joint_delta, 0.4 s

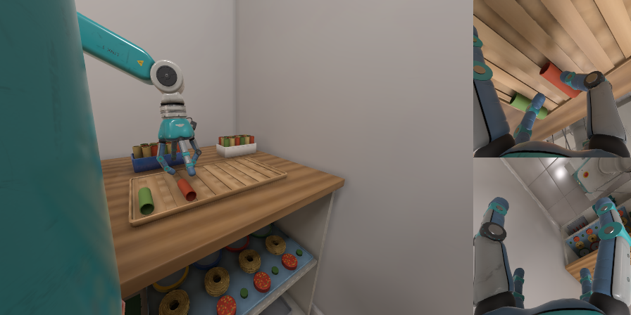R joints 147 53 -123 89 143 -82 -47, 450 -178 347, 0 0 -100, 0 100 0, 126, tips 0 -73 123, 72 0 123, 0 72 123, -72 0 123. L joints 80 119 -98 131 -80 61 17, 272 462 69, -1 -10 -99, 99 -12 1, 32, tips 0 23 123, 96 0 108, 0 -23 123, -95 0 110. Torso joints 334. Base. Head 50 17. Camera 137 72 218, 61 74 -30, 77 -64 0

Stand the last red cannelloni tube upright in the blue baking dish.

Rt500500500i500500500m500500500 L452454467486445427526490t500495500i500500500m500505500r498500498 B500500500 E499500
